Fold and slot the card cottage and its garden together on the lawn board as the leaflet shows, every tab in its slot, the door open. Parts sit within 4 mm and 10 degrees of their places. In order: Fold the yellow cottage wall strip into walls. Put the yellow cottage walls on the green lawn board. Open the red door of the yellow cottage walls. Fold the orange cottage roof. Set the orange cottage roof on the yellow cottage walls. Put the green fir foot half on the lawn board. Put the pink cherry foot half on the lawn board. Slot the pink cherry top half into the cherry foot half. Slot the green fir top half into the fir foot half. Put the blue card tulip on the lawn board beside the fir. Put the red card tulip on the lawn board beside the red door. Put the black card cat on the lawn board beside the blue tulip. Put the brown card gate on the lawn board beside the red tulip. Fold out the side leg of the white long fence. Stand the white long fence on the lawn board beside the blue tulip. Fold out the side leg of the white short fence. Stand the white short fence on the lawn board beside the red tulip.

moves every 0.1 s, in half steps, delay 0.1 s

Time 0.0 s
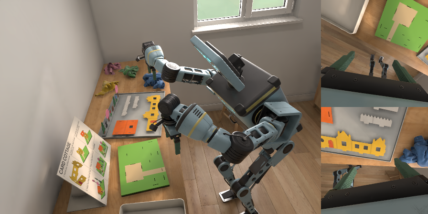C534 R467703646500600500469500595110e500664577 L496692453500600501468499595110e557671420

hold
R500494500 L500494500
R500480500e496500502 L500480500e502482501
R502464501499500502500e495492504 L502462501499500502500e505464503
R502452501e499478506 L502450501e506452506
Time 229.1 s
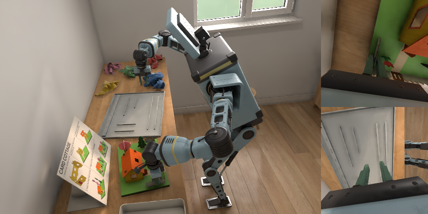C534 R453708627500600500600500504030e495652691 L471748449501600501479499598010e544672432

L510424504500476500500
L515440507500454500500
L518454509498440499500
L520462510498434499500
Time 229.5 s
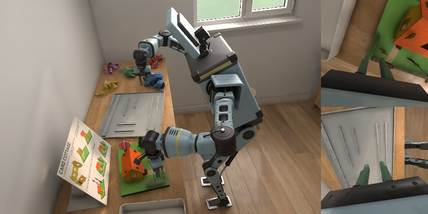C534 R453708627500600500600500504030e495652691 L473734450500600501460499592030e547671431

L521464511500430500500
L524464510500430500500
L524464510500430500500
L521464511500430500500
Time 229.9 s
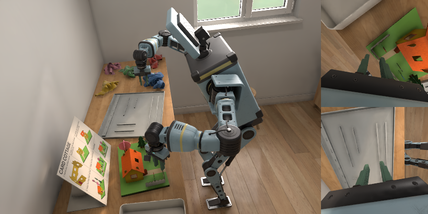C534 R453708627500600500600500504030e495652691 L478725452500600500420500560030e552670430

L520466510500432500500
L520470510500438500500
L516476508500450500500
L511482505500466500500
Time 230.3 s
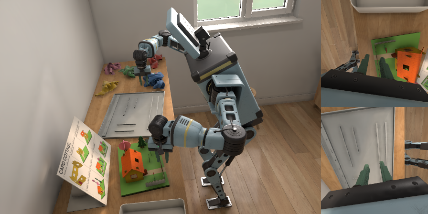C534 R453708627500600500600500504030e495652691 L483718455500600500401500514030e556669430

L507490504501480498500
L502496501
hold
hold
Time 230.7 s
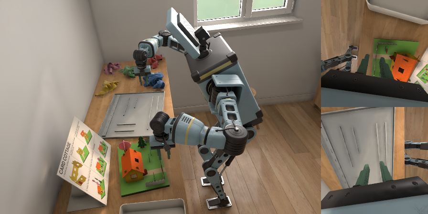C534 R453708627500600500600500504030e495652691 L484715455500600500400500496030e556669430

hold
hold
hold
hold
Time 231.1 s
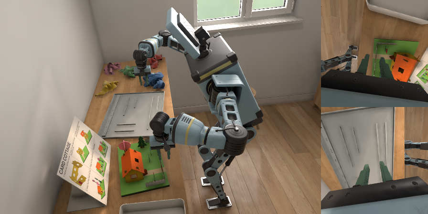C534 R453708627500600500600500504030e495652691 L484715455500600500400500496030e556669430

hold
hold
hold
hold
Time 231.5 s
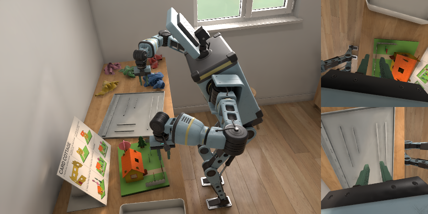C534 R453708627500600500600500504030e495652691 L484715455500600500400500497030e556669430

done
